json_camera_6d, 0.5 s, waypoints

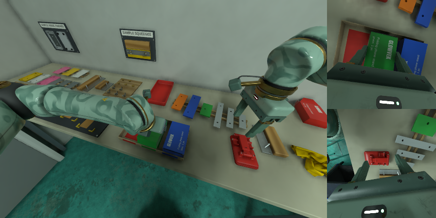R 263 45 357, 0 71 71, 2 -71 71, 74. L -37 69 445, 15 27 95, 95 23 -21, 76. Base. Camera 1238, 0 -71 -71
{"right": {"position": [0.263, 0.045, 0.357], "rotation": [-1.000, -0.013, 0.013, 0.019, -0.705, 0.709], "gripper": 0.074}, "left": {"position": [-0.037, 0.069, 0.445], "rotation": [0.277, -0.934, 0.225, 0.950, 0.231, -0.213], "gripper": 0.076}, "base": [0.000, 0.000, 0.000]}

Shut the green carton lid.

{"right": {"position": [0.263, 0.046, 0.357], "rotation": [-1.000, -0.014, 0.013, 0.019, -0.705, 0.709], "gripper": 0.074}, "left": {"position": [-0.029, 0.065, 0.459], "rotation": [0.262, -0.958, 0.119, 0.950, 0.234, -0.208], "gripper": 0.067}, "base": [0.000, 0.000, 0.000]}
